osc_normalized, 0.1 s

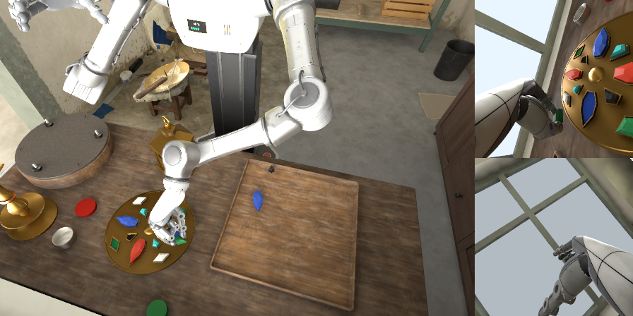R 594 -77 590, 73 67 -13, 67 -69 28, 104, tips 9 -10 133, 25 112 135, 7 113 135, -11 113 131. L 732 90 66, 27 40 -88, -86 51 -3, 8, tips 16 -33 134, 17 -65 136, 7 -49 68, -11 -46 61. Base. Camera 995 356 806, -60 -19 -77, -28 96 -2

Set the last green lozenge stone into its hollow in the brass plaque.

[0.000, 0.000, 0.000, 0.000, 0.000, 0.000, -1.00, 0.000, 0.000, 0.000, 0.000, 0.000, 0.000, 0.000, 0.000, 0.000, 0.000, 0.000, 0.000, 0.031, -0.141, -0.008, 0.000, 0.000, -0.164, 1.00, 0.000, -0.007, -0.003, 0.000, 0.006, -0.003, 0.000, 0.000, 0.000, 0.000, 0.000, 0.000, 0.000, 0.000, 0.000]
